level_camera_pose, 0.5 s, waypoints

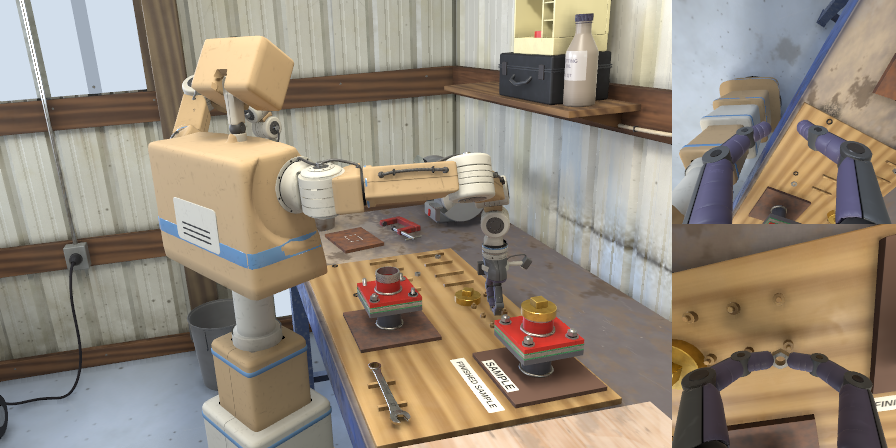R 345 686 1303, 1 100 0, -3 0 -100, 12, tips 0 -18 130, 0 11 131. L -223 498 1740, 0 100 0, 75 0 67, 27, tips 0 22 146, 0 -21 147. Base. Camera 740, -2 32 95, 100 7 0
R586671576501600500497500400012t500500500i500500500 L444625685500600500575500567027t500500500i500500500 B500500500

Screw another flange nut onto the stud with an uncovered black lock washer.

R549650573501600500458500409000t500505498i500491496 Lt500500499i500499500
